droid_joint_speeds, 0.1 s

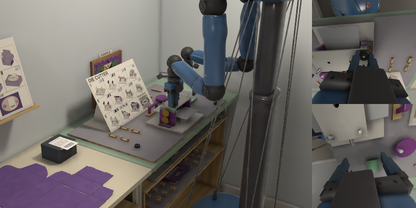R joints -11 -9 109 0 -100 -79, 373 -158 124, 0 0 -100, 100 0 0, 94. L joints -28 -13 117 0 -103 -167, 320 88 148, 0 0 -100, 25 97 0, 26. Torso joints 831. Base. Camera -625 1845 1001, 47 -79 -39, -86 -52 1

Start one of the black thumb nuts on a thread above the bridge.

[0.00, 0.00, 0.00, 0.00, 0.00, 0.00, 0.00, 0.00, 0.00, 0.00, 0.00, 0.00, 0.00, 0.56, 0.000, 0.000, 0.000, 0.00]
